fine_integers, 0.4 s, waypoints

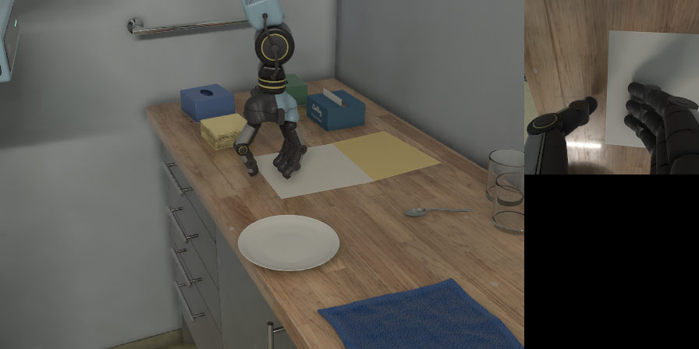R 656 14 28, -6 0 -100, 100 4 -6, 46, tips 0 -35 175, 30 34 178, 0 34 178, -30 34 178. Camera 293 -1194 638, 25 86 -45, 96 -29 -2
65605,1408,2779,-21413,-22366,722,4564,0,-3526,17546,3034,3368,17791,0,3368,17791,-3034,3367,17791

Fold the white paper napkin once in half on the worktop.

65543,1405,1685,-21421,-22369,719,4597,0,-3572,17556,3034,3378,17784,0,3377,17784,-3034,3377,17784
